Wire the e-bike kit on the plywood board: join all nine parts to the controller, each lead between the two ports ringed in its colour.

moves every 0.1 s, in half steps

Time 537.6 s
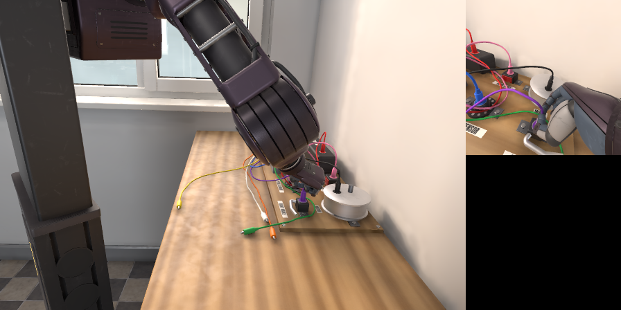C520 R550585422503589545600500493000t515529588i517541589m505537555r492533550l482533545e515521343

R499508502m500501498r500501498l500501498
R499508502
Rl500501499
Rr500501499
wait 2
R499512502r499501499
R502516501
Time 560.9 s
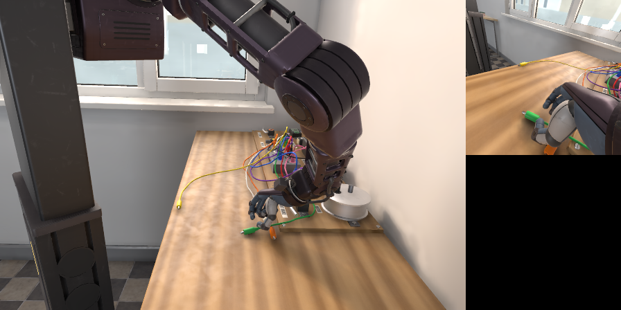C520 R516598400459590483462500593011t514523590i515556591m505537562r492534555l482533550e527511346

R478532491
R489522496e496508505
R494514500
R497506501
hold
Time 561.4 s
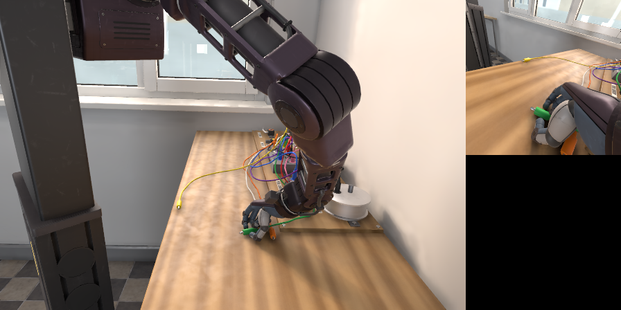C520 R513603398459590484463500593011t514523590i515556591m506537562r492534555l482533550e526513347

R498502499
hold
Rm499500500
hold
hold
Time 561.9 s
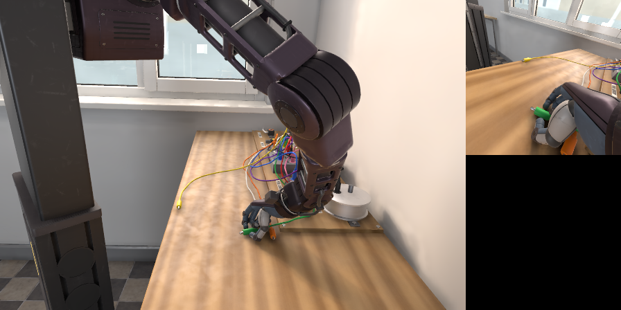C520 R513603398459590484463500593011t514523590i515556591m505537562r492534555l482533550e526513347

Rm500500501
Rt500505500i500495500
R498500499
hold
Ri501495500
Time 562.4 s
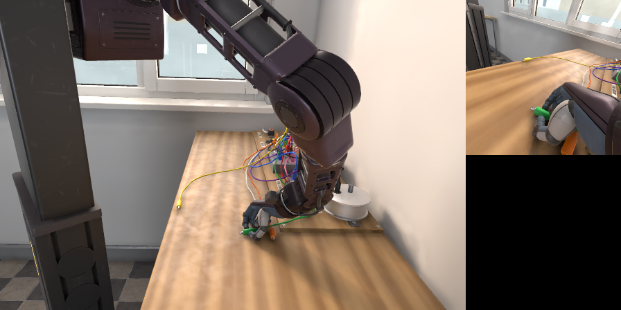C520 R513603398459590484463500593005t515527590i515552591m505536562r492534555l482533550e526513347

Rt500497500i501495500
hold
Rt500503498i500496497
Rt502517492i503486490m500500498r500500498l500500498
R499498502t503526484i505479482m500500497
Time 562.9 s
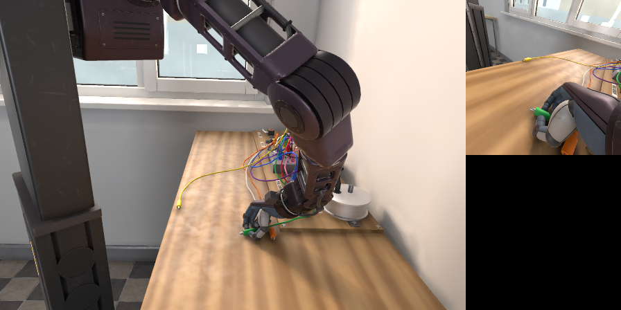C520 R513603398459590484463500593002t515527589i516547590m505537561r492534555l482533549e526513347

R499498502t504527481i506478481r500500497
Ri506477481m500500497l501500498
Rt504523486i505480485r500500498
R499496502t503518490i504483489m500500497r500500498l501501498
R499490502t502514493i503486492r500500498l500500498
